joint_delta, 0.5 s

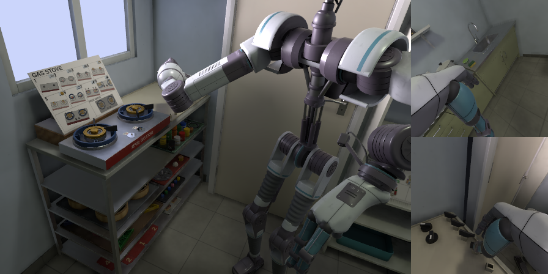R joints 63 23 104 92 -99 -78 103, 4 -856 93, -24 -28 -93, -85 52 6, 19, tips 21 38 153, 30 78 155, 6 78 154. L joints 69 92 -63 131 61 -58 47, 519 422 293, 0 0 -100, -100 0 0, 119, tips 22 14 152, 30 -130 154, 6 -130 154. Torso joints 551. Base. Camera 956 574 755, -53 -68 -50, -81 58 7

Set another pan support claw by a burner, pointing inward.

R495498504497502507510499t500500500m500499500 L499499499499500499500500 B500500500
